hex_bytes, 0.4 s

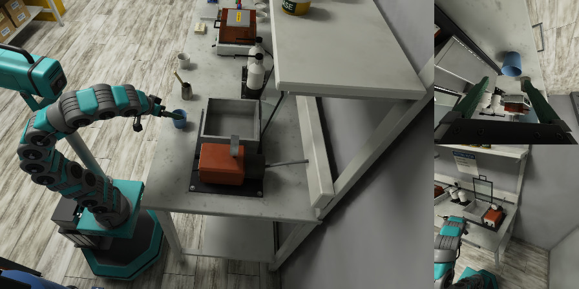R -171 743 716, 44 74 51, -80 6 60, 80. Camera 1715, 1 80 60, 100 -1 0

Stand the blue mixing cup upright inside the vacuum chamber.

85187B81579D821872000
